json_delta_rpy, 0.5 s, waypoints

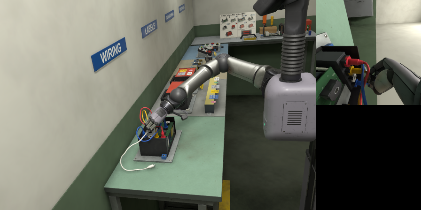R 585 -15 965, 65 11 -75, 13 96 26, 0, tips 4 44 87, 19 28 83, 5 38 55, -9 35 49. Base. Camera 236 927 1523, 27 -87 -40, -96 -24 -12

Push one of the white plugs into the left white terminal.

{"arm": {"position": {"x": 2.8, "y": -3.1, "z": 1.5}, "rotation": {"roll": 0.4, "pitch": -0.4, "yaw": -4.8}, "thumb": {"thumb_x": 12.0, "thumb_y": 4.2, "thumb_z": -2.1}, "index": {"index_x": -1.0, "index_y": 3.4, "index_z": 3.6}, "middle": {"middle_x": 0.0, "middle_y": -0.5, "middle_z": -0.8}, "ring": {"ring_x": 0.0, "ring_y": -0.3, "ring_z": 0.1}}, "base": {"forward": 0.1, "left": 0.0, "turn_left": 0.0}}
